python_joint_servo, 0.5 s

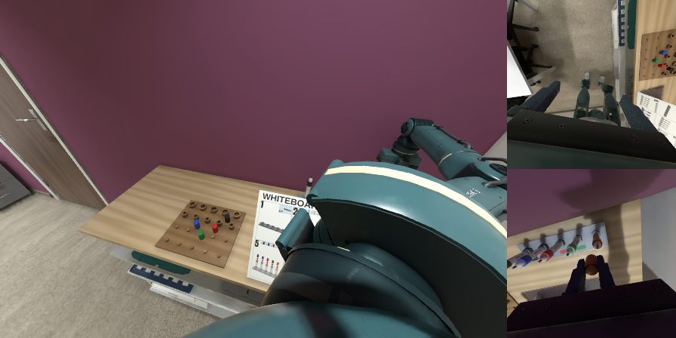R joints 104 125 -96 56 82 -90 1, -8 -779 211, 2 1 -100, -94 -35 -2, 21. L joints 125 38 -97 105 -60 97 -113, 393 140 443, 0 0 -100, 0 -100 0, 110. Torso joints 486. Base. Head -52 36. Camera 83 -69 630, 50 -64 -59, -79 -62 0
right.servo_j([1.811, 2.176, -1.673, 0.983, 1.423, -1.579, 0.026])
right.gripper.move(0.021)
left.servo_j([2.180, 0.671, -1.700, 1.840, -1.046, 1.689, -1.971])
left.gripper.move(0.110)
torso.move(0.486)
base.move(0.000, 0.000, 0.000)
head.move(-0.907, 0.629)

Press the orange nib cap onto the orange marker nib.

right.servo_j([1.844, 2.143, -1.727, 0.869, 1.420, -1.531, -0.049])
right.gripper.move(0.011)
